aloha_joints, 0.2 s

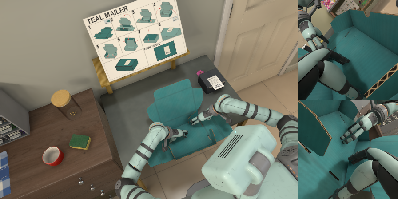R joints 43 47 -35 110 90 -74 -16, 484 -114 791, 21 3 -98, 12 99 5, 81, tips 13 -11 103, 18 89 104, 4 89 105. L joints 48 37 -41 105 96 -83 -9, 445 43 772, 0 -2 -100, -2 100 -2, 81, tips 12 9 104, 17 -84 106, 4 -90 104. Torso joints 179. Base. Camera 41 224 1876, 54 -10 -84, -35 -93 -12
[0.838, 0.642, -0.721, 1.828, 1.675, -1.449, -0.158, 1.00, 0.012, 0.009, 0.104, 0.017, -0.084, 0.106, 0.004, -0.090, 0.104, 0.746, 0.825, -0.609, 1.920, 1.578, -1.289, -0.283, 1.00, 0.013, -0.011, 0.103, 0.018, 0.089, 0.104, 0.004, 0.089, 0.105, 0.179, 0.000, 0.000, 0.000]

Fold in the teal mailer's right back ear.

[0.834, 0.637, -0.728, 1.812, 1.668, -1.449, -0.167, 1.00, 0.013, 0.010, 0.104, 0.017, -0.088, 0.104, 0.004, -0.089, 0.105, 0.751, 0.813, -0.613, 1.908, 1.560, -1.282, -0.289, 1.00, 0.013, -0.011, 0.103, 0.018, 0.090, 0.105, 0.003, 0.090, 0.105, 0.178, 0.000, 0.000, 0.000]
